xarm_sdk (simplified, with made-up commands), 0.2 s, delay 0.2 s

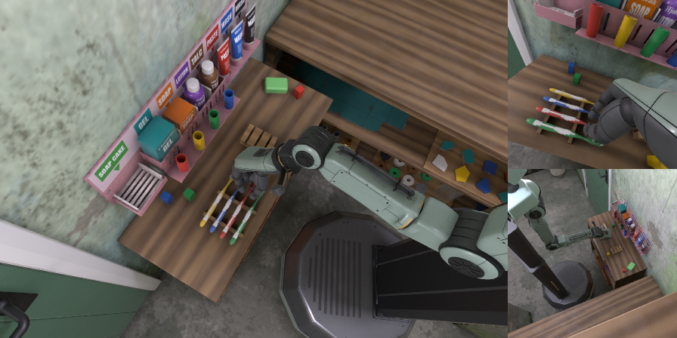R 490 -126 794, 0 34 -94, 85 -49 -17, 3, tips 19 40 148, 22 72 150, 8 52 89, -13 48 80. Camera 504 155 1654, -3 -37 -93, -99 -11 7
arm.set_servo_cartesian([489.8, -126.0, 794.1, -169.5, -17.0, 57.0])
arm.set_gripper_position(23)
arm.move_thumb(19.3, 40.0, 148.4)
arm.move_index(21.5, 72.4, 149.7)
arm.move_middle(8.4, 52.2, 89.0)
arm.move_ring(-13.5, 48.4, 80.2)

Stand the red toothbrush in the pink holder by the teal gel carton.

arm.set_servo_cartesian([490.6, -122.4, 771.2, -169.0, -16.8, 56.8])
arm.set_gripper_position(19)
arm.move_thumb(18.7, 40.1, 148.7)
arm.move_index(21.5, 72.6, 149.7)
arm.move_middle(8.4, 52.1, 89.1)
arm.move_ring(-13.5, 48.4, 80.3)
